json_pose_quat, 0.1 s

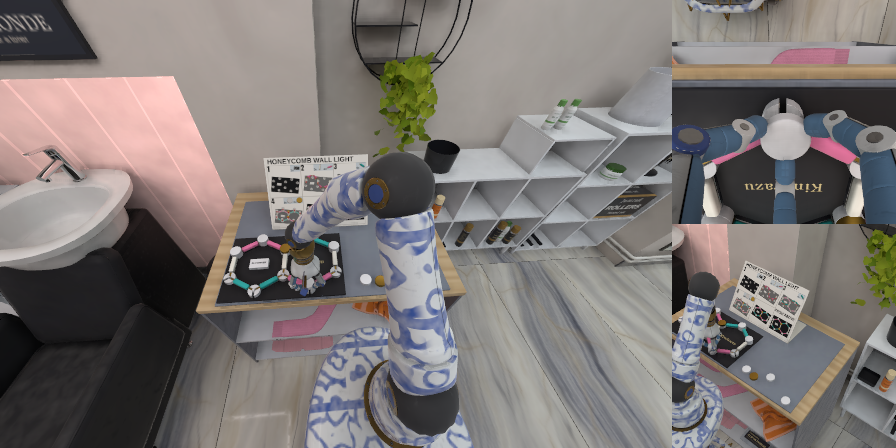R 395 212 59, 0 0 -100, 50 87 0, 34, tips 0 -23 145, 22 13 145, -22 14 146. Base. Head -4 47. Camera 20 146 749, 68 -5 -73, -7 -100 0
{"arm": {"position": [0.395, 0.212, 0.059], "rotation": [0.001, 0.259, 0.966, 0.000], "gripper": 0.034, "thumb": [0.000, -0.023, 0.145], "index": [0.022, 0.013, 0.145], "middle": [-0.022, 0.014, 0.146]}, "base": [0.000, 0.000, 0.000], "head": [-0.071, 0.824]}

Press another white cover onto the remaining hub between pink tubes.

{"arm": {"position": [0.394, 0.211, 0.059], "rotation": [0.001, 0.259, 0.966, 0.001], "gripper": 0.020, "thumb": [0.000, 0.009, 0.125], "index": [-0.019, -0.009, 0.112], "middle": [0.019, -0.011, 0.112]}, "head": [-0.073, 0.823]}
